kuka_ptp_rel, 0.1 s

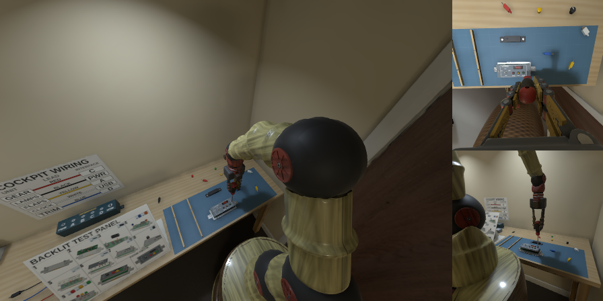R joints 10 -9 32 115 0 42 165, 424 -65 1066, 0 0 -100, 9 -100 0, 31. Torso joints 285. Base. Camera 48 156 1779, 64 -30 -71, -43 -90 0

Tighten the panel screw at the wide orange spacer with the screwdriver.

GRIP(22.1)
